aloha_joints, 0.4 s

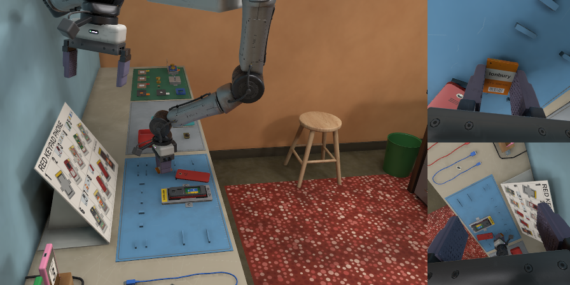R joints 73 -11 -74 70 -125 100 41, 527 167 517, 20 -3 -98, 52 -84 13, 94. L joints -10 -2 -55 69 -10 -65 32, 136 -50 26, 0 -1 -100, -46 -89 1, 35. Torso joints 679. Base. Camera 981 804 771, -71 -53 -48, -61 80 2
[-0.170, -0.032, -0.964, 1.206, -0.172, -1.134, 0.555, 0.37, 1.266, -0.197, -1.287, 1.213, -2.181, 1.751, 0.719, 1.00, 0.679, 0.000, 0.000, 0.000]

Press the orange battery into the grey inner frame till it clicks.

[-0.221, 0.250, -0.976, 1.553, -0.013, -0.992, 0.410, 0.34, 1.265, -0.197, -1.287, 1.214, -2.181, 1.751, 0.719, 1.00, 0.679, 0.000, 0.000, 0.000]
